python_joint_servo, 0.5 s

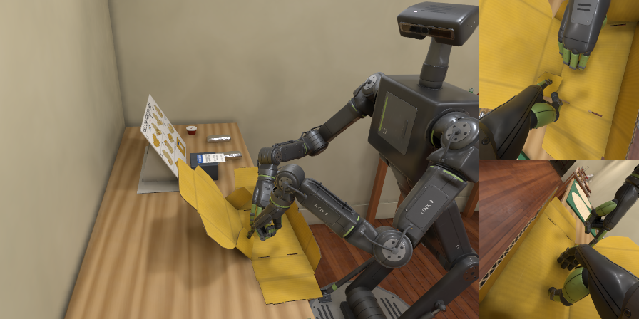R joints 32 22 -43 92 55 -66 -48, 479 -39 818, 21 -1 -98, 12 99 2, 52, tips 13 17 124, 21 88 125, 4 80 125, -12 84 121, -27 85 109. L joints 36 16 -32 96 29 -103 -2, 475 135 873, -26 30 -92, -76 52 39, 0, tips 32 -81 91, 26 -140 101, 5 -40 64, -10 -38 58, -21 -37 54. Torso joints 455. Base. Camera 714 904 1565, -14 -87 -47, -99 15 2
right.servo_j([0.563, 0.377, -0.749, 1.599, 0.965, -1.156, -0.840])
right.gripper.move(0.052)
right.move_thumb(0.013, 0.017, 0.124)
right.move_index(0.021, 0.088, 0.125)
right.move_middle(0.004, 0.080, 0.125)
right.move_ring(-0.012, 0.084, 0.121)
right.move_little(-0.027, 0.085, 0.109)
left.servo_j([0.630, 0.273, -0.559, 1.670, 0.499, -1.803, -0.041])
left.gripper.move(0.000)
left.move_thumb(0.032, -0.081, 0.091)
left.move_index(0.026, -0.140, 0.101)
left.move_middle(0.005, -0.040, 0.064)
left.move_ring(-0.010, -0.038, 0.058)
left.move_little(-0.021, -0.037, 0.054)
torso.move(0.455)
base.move(0.000, 0.000, 0.000)

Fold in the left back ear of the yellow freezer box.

right.servo_j([0.555, 0.375, -0.757, 1.578, 0.958, -1.148, -0.851])
right.gripper.move(0.057)
right.move_thumb(0.015, 0.010, 0.124)
right.move_index(0.021, 0.082, 0.125)
right.move_middle(0.004, 0.083, 0.125)
right.move_little(-0.028, 0.085, 0.109)
left.servo_j([0.561, 0.459, -0.507, 1.803, 0.666, -1.720, -0.338])
left.move_thumb(0.031, -0.081, 0.091)
left.move_index(0.027, -0.147, 0.092)
left.move_ring(-0.010, -0.037, 0.059)
